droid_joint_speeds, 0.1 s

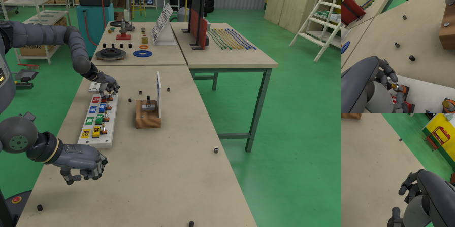R joints 95 107 -99 126 82 -48 6, 399 -419 124, 6 1 -100, 96 26 6, 15, tips 17 26 106, 17 68 108, 7 44 74, -10 40 66, -21 39 59. L joints 75 42 -95 124 37 -103 117, 478 186 38, 5 3 -100, -80 -59 -6, 12, tips 18 -28 106, 17 -66 108, 6 -43 74, -10 -40 66, -22 -39 60. Torso joints 654. Base. Camera 475 -926 621, 22 82 -52, 97 -24 3

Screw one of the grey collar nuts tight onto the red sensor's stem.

[0.00, 0.00, 0.00, 0.00, 0.00, 0.00, 0.00, 0.85, 0.000, 0.000, 0.000, 0.000, 0.000, 0.000, 0.000, 0.000, 0.000, 0.000, 0.000, 0.000, 0.000, 0.000, 0.000, 0.00, 0.00, 0.00, 0.00, 0.00, 0.00, 0.00, 0.92, 0.000, -0.049, 0.000, 0.014, 0.048, 0.001, 0.000, 0.000, 0.000, 0.000, 0.000, 0.000, 0.000, 0.000, 0.000, 0.000, 0.000, 0.000, 0.00]
